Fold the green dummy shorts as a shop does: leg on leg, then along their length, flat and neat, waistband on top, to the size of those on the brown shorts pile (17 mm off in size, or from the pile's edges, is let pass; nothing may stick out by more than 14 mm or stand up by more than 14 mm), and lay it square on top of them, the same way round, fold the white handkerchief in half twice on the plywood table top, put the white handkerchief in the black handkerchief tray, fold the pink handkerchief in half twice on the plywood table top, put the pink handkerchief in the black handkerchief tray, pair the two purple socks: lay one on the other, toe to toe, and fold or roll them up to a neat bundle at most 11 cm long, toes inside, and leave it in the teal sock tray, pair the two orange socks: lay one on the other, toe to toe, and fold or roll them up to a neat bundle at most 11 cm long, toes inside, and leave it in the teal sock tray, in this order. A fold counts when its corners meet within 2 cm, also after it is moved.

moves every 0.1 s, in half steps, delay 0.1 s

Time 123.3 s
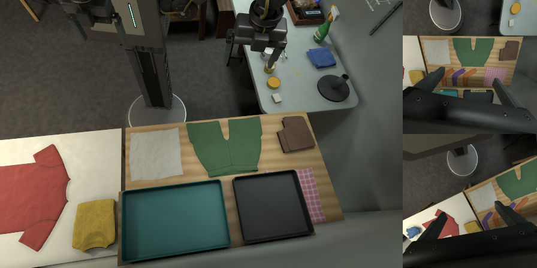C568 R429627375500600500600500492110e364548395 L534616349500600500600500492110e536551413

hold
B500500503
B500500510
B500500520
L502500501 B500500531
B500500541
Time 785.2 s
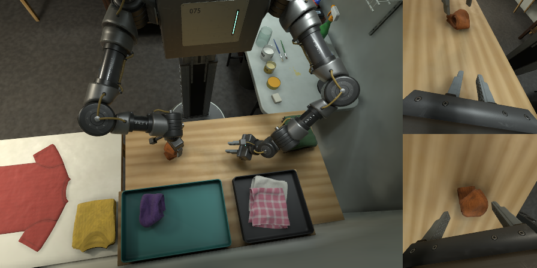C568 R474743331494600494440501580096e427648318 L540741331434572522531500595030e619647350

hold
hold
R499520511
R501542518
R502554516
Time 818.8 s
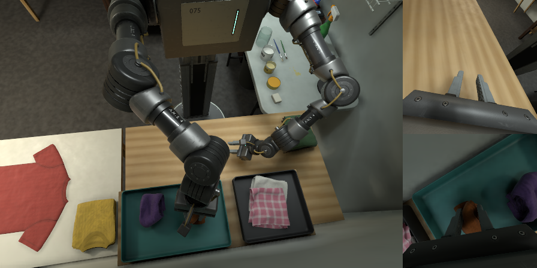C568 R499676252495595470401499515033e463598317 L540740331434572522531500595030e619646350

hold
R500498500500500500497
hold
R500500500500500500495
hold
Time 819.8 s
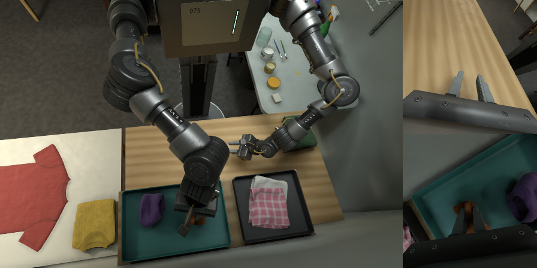C568 R499676252495595470401499515015e463598317 L540740331434572522531500595030e619646350

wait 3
R500492502
R502484501
R503480497
R503480495
R504486491500496500500
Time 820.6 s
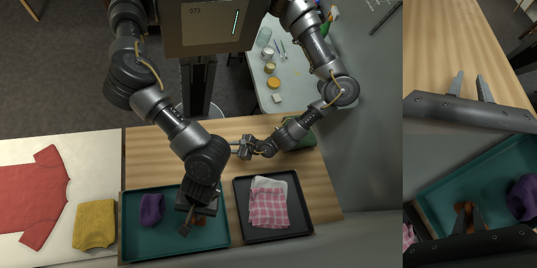C568 R500674251495595470401499515014e464597318 L540740331434572522531500595030e619646350

R507492488500492500500
R509500487500490500500
R507504488500490500500
R504504491
hold
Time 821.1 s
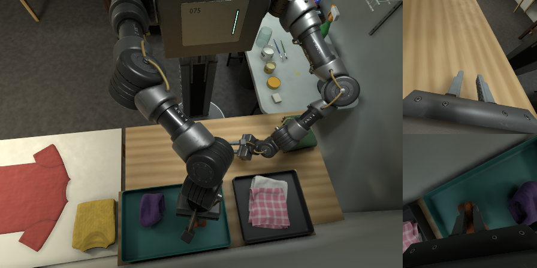C568 R501672249497595470400499509014e467597318 L540740331434572522531500595030e619646350

hold
hold
hold
R500506498
R501512496
R501514496
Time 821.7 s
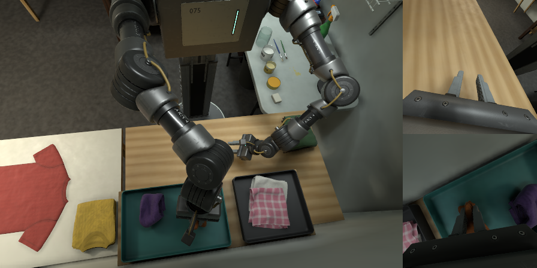C568 R501673248497595470400499508014e467598318 L540740331434572522531500595030e619646350

R501514496
R501514496
R501512496
hold
hold
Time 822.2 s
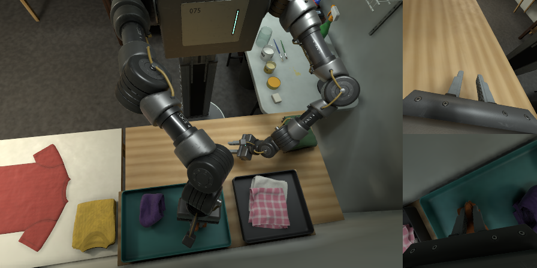C568 R502677246497595470400499508014e469601318 L540740331434572522531500595030e619646350

hold
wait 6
R500500500500500500510
hold
hold
hold
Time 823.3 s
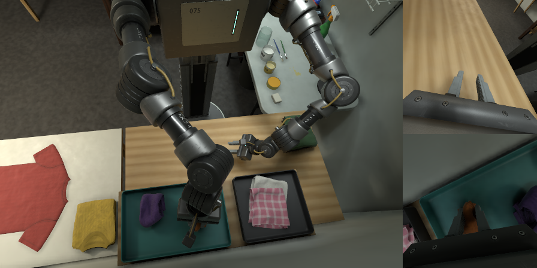C568 R502677246497595470400499508025e469601318 L540740331434572522531500595030e619646350

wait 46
R500500500500498500518
R502500500500494500500
R504500499500488500538
R506500499500484500500
R505500497500482500527
R505504497500482500500
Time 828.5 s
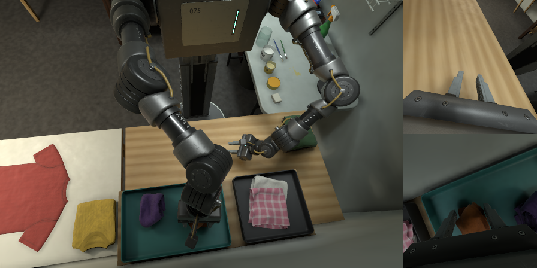C568 R503677246499595470400499499069e468601318 L540740331434572522531500595030e619646350

R505508497500484500500
R504514499
R502518500
R500518500
R500516500
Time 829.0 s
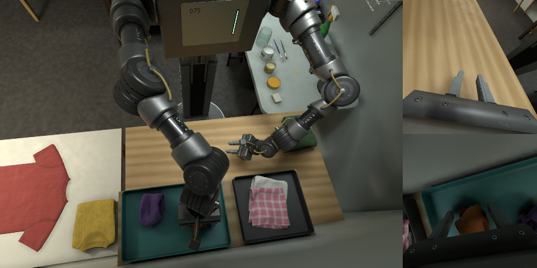C568 R504680245502595470400499490078e468602317 L540740331434572522531500595030e619646350

R500508500500500500497
R500502500500500500497
hold
hold
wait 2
R498500500498500500491
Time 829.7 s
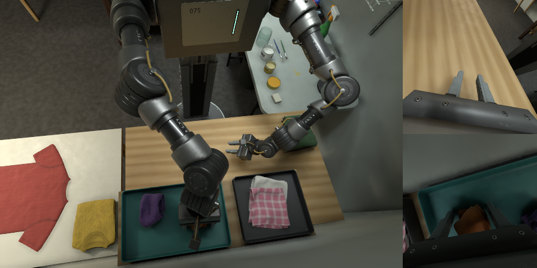C568 R504681245502595470400499490075e468603317 L540740331434572522531500595030e619646350

R497500503498500500481
R497500503500500498500
hold
hold
hold
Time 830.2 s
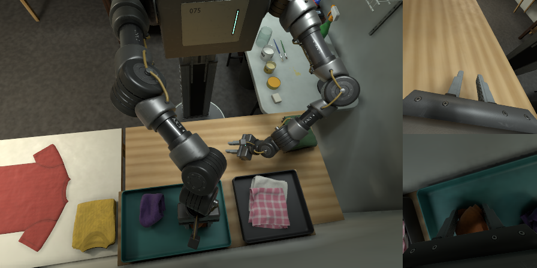C568 R503681246503595469400500490056e466603317 L540740331434572522531500595030e619646350

R500500500500500500490
R500500500
hold
hold
R500500500500500500490
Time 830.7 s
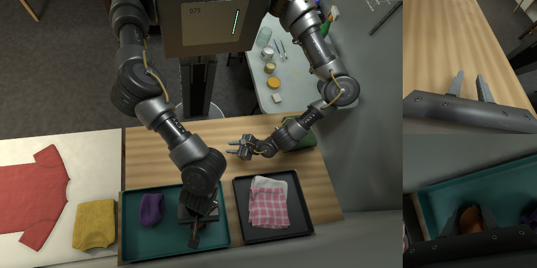C568 R503682246503595469400500490046e466603317 L540740331434572522531500595030e619646350

hold
hold
hold
R500500500500500500493
hold
hold
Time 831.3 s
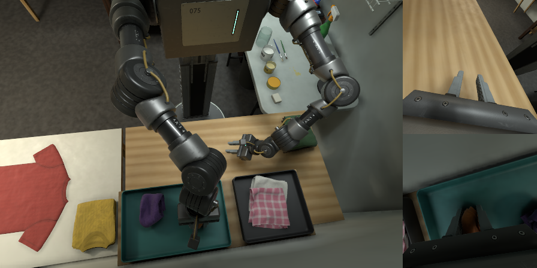C568 R503682246503595469400500490030e466603317 L540740331434572522531500595030e619646350

hold
hold
hold
hold
hold
hold
hold
hold
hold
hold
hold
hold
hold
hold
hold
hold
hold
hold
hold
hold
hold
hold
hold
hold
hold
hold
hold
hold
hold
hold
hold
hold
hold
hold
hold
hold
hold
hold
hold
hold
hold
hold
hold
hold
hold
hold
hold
R500498502500500500493
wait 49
R498500500500500500494
hold
